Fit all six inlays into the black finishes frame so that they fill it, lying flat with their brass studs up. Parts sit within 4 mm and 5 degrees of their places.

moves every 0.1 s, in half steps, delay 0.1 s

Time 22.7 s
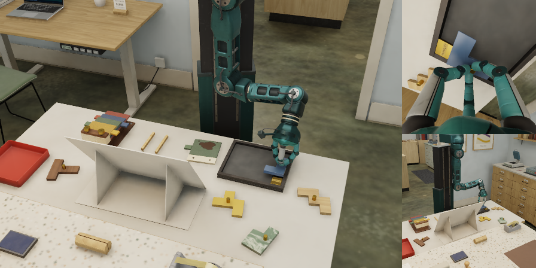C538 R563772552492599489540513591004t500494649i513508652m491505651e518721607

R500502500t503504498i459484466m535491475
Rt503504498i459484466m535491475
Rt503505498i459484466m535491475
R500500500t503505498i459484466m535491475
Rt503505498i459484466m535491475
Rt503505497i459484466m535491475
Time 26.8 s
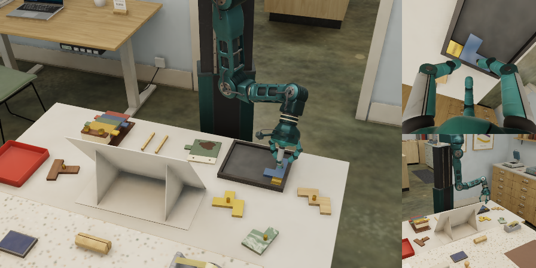C538 R561764543497600502539499592039t500473652i525514653m476514652e523721602

R468502388498488498500
R468502390498488500500
R466502390498488500500
R466504392496488498500
R466504392496486498500
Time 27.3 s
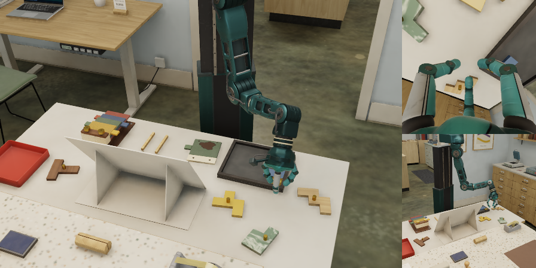C538 R552764513498600502528498596039t500472652i524514653m476514653e529718586

R466504392498486500500
R466506394498486500500
R468506404498488500500
R473506418496490500500
R480514443496492498500
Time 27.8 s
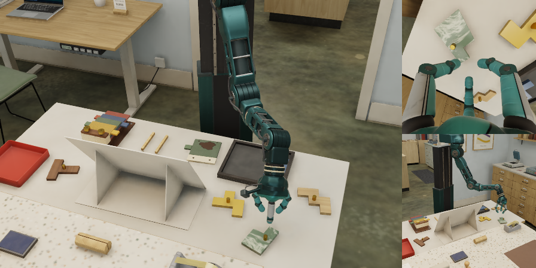C538 R543765484499600501516499599039t500472652i524514653m476514653e530709565

R488522466498494498500
R496520485
R500516496
hold
R500504500
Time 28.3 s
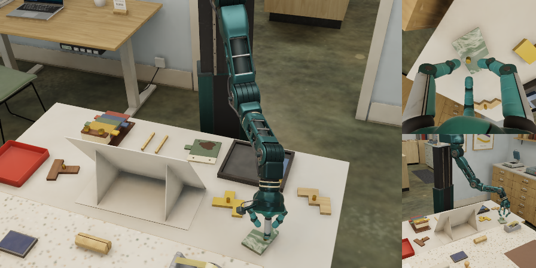C538 R540770475500600501512499599039t500472652i524514653m476514653e529705557

hold
hold
hold
R500514496t500505500i495497500m504497500
R499528494500502500500
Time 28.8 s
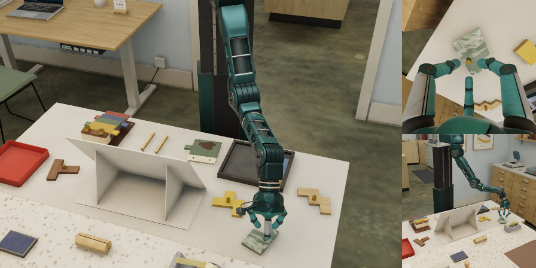C538 R540771475500600500512500599039t500472652i524514653m476514653e529705557

R497530494i495497500m505497500
R498526498t500505500i495497500m505497500
R500522500i495497500m505497500
R500518500t500504500i495497500m505497500
R500508500t500505500i495497499m505497500
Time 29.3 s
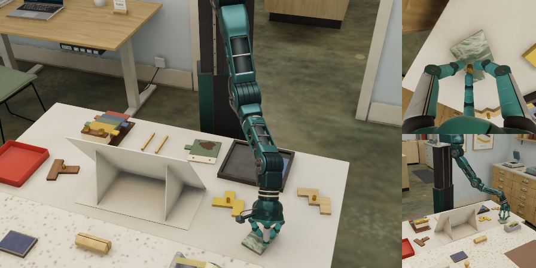C538 R539778474500600500513500599023t500480652i517510653m483510653e529702554

Ri495497499m505497499
Rt500505500i495497500m505497500
Rt500505500m505497500
Rt500505500i500500499m500500499
Rt500505500i501500499m500500499
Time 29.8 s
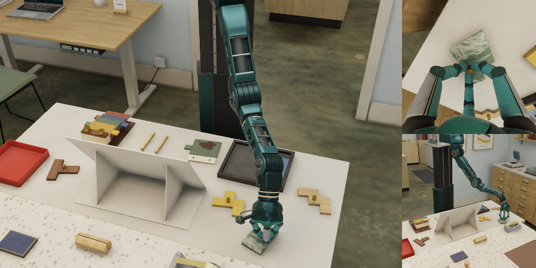C538 R539779474500600500513500599011t500487652i512507654m488507654e529702554

R500502500t500501500i498499499m502499499
Rt500509495i485491492m515491492
Rt500517488i473485482m527485482
Rt500524483i467481473m533481473
Rt500523484m532482474
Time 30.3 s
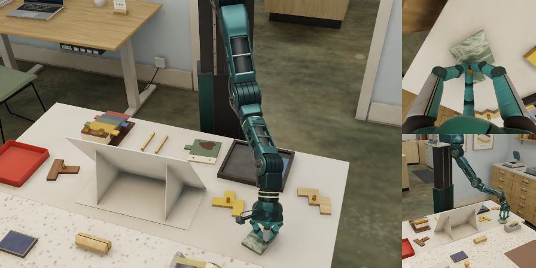C538 R539779474500600500513500599006t500490651i511506652m489506652e529702554

Rt500522485i468482474
hold
Ri468482474
hold
R500498498
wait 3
R500484500
R500464500
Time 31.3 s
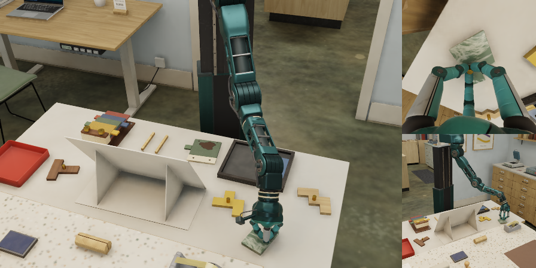C538 R539779474500600500513500599006t500491651i511506652m490506652e529702554

R500442500
R506428505500502500500
R533438526502510500500
R563460549502520502500
R580478561504526502500
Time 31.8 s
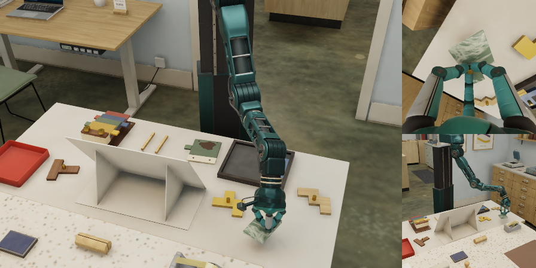C538 R542765476501600500516500599006t500491651i511506652m490506652e530705558

R587488566504528502500
R589494568504528502500t500522486i467483474m532483474
R585498570504528502500i467483474m532483474
R583498570506528503500i467483474m532483474
R579496567508528503500i467483474m532483474
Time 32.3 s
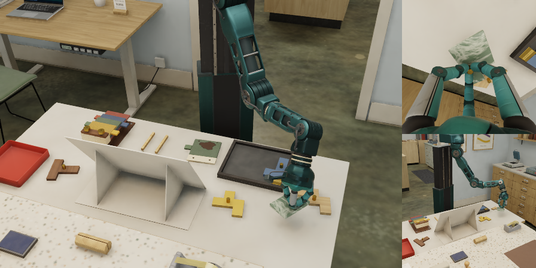C538 R565761494499600502540498591006t500491651i511506652m490506652e541708567

R568496558510524503500i467483474m533483474
R555496548510518503500i467483474m533483474
R540496535508512503500i467483474m533483474
R524496523506508503500i467483474m533483474
R511496511i467483474m533483474
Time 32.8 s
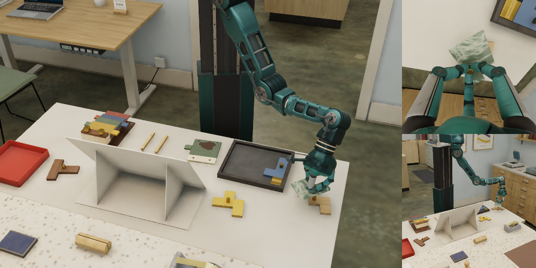C538 R582761509497600509558494581006t500491651i511506652m490506652e551705568

Ri467483474m533483474
Ri467483474m533483474
Ri467483474m533484474
Ri467483474m533484474
Ri467483474m533484474
R500500500i467483474m533484474
Ri467483474m533484474
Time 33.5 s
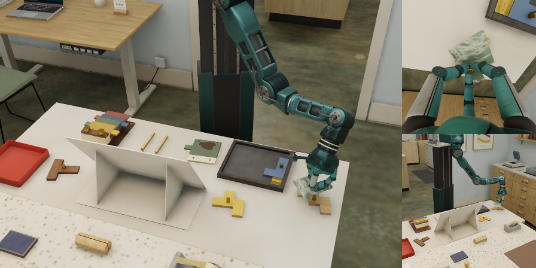C538 R584761511497599510559493580006t500491651i511506652m490506652e553704568

Ri467483473m533484474
Ri467483473m533484474
Ri467483473m533484474
Ri467483474m533484474
Ri467484474m533484474 B498500497
R498500502i466484473m533484474 B493500488
Ri466484473m533484474 B485500475
R498496504i466484473m533484474 B478501462
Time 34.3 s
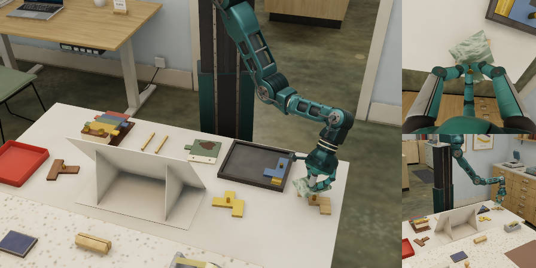C538 R582761511497599511560493579006t500491651i511506652m490506652e552704569

R498494504i466484473m533484474 B471501450
R498494504500502500500i466484473m533484474 B465502442
Ri466484473m533484474 B460502434
R500498502i466484473m533484474 B457503429
Ri466484473m533484474 B455503426
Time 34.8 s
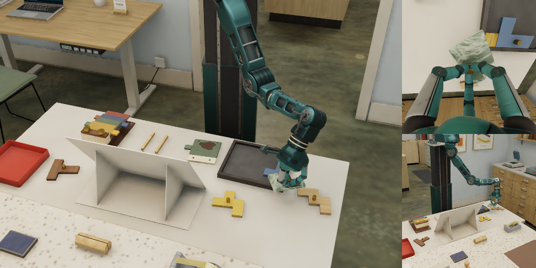C538 R559761517499599511575493566006t500491651i511506652m490506652e541704580

Ri466484473m533485474 B455503426
R500498502i466484473m533485474 B457503428
Ri466484473m533485474 B459503431
Ri466484473m533485474 B463503438
Ri466484473m533485474 B467502447
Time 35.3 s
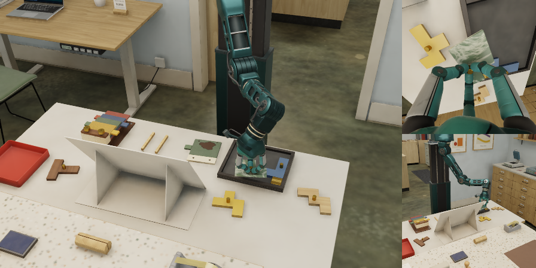C538 R530761534502599511590493542006t500491651i511506652m490506652e530704600

Rt500521486i466484473m533485474 B473501458
R502500496i466484473m534485474 B480501469
Ri466484473m534485474 B489501480
R500500496i466484473m534485474
Ri466484473m534485474
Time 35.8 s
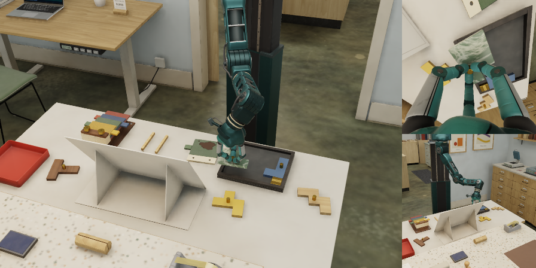C538 R518761547504599510596493528006t500491651i511506652m490506652e527704611

Ri466484473m534485474
Ri466484473m534485474
Ri466484473m534485474
Ri466484473m534485474
Ri466484473m534485474
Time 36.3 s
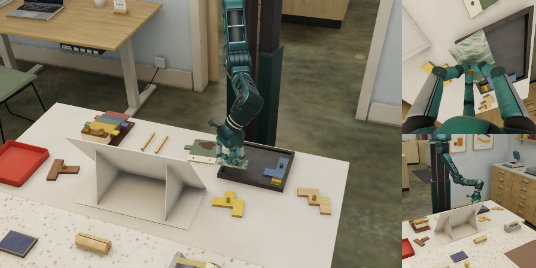C538 R518761546504599511596493528006t500491651i511506652m490506652e527704611

Rt500521487i466484473m534485474
Ri466484473m534485474
Ri466484473m534485474
R502498502498502502500i466484473m534485474 B500500500
R511496505491506505500i465484473m534485474
